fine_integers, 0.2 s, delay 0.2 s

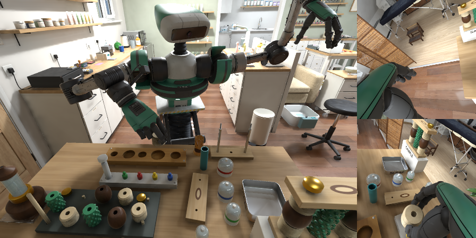R 490 -156 201, -16 26 -95, 85 52 0, 36, tips 15 21 124, 24 72 125, 6 72 125, -10 42 56, -22 42 51. L 342 447 431, 0 0 -100, -95 -30 0, 96, tips 15 12 123, 21 -106 124, 4 -106 125, -13 -107 122, -28 -104 102. Base. Camera 949 -157 530, -85 13 -51, 17 99 -2
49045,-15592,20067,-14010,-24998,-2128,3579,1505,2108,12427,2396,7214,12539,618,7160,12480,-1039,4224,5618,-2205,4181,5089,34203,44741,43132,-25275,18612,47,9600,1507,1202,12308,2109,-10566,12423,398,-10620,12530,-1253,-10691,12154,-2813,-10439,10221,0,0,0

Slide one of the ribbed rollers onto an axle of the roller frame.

47008,-5068,21515,-15466,-24153,-2411,2094,1709,4626,11710,2184,5877,12239,587,5928,12094,-1060,4245,5604,-2153,4139,5116,34209,44757,43111,-25279,18615,43,9600,1506,1202,12308,2109,-10566,12423,398,-10620,12530,-1254,-10691,12154,-2813,-10439,10221,4,7,1
